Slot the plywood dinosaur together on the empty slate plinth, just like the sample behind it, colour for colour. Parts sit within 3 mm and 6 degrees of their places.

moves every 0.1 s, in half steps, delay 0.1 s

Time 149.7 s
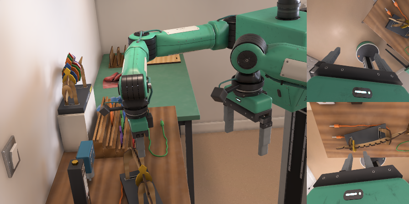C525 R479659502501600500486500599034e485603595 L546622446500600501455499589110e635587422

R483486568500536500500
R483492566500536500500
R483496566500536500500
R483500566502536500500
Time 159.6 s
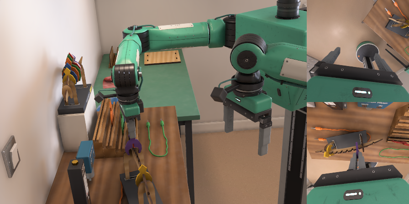C525 R472662528500600501475499597005e479605621 L546622446500600501455499589110e635587422

R501524504
R502522502
R502522502
R502518502
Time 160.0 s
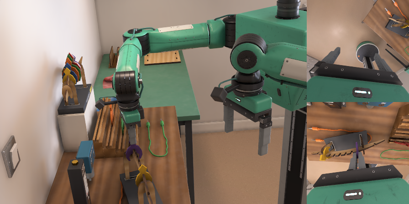C525 R472668528500600501475499597005e479608621 L546622446500600501455499589110e635587422

R501512504
R501506504
hold
hold
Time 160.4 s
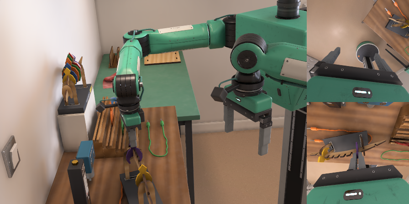C525 R472670528500600501475499597005e479610621 L546622446500600501455499589110e635587422

hold
R502500502500500498510
R502498502500500498509
R502498502500500500500
hold
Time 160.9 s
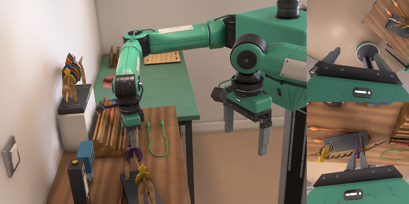C525 R472670528501600501475499597015e479610621 L546622446500600501455499589110e635587422

hold
hold
R499498504
hold
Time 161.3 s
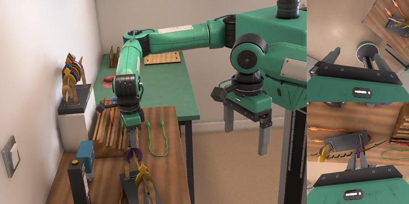C525 R472670528501600501475499597014e479610621 L546622446500600501455499589110e635587422

hold
hold
R502482502
R501462504500500500520
R500444514500504500500e499468508 Le496500499
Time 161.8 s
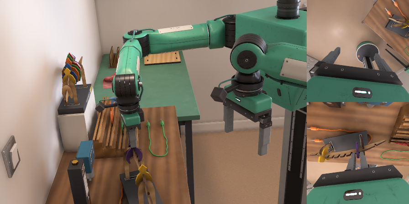C525 R472669528501600501475499597014e479609621 L546622446500600501455499589110e635587422

R498432526500512500500
R494442550500522500500
R491460571500530500500
R487476579500534500500
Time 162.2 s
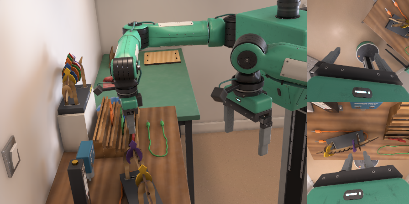C525 R471656534501600501485499599034e478602626 L546622445500600501455499589110e635587422

R487486579500536500500
R489494579500536500500
R490498577500536500500
R490502577500536500500
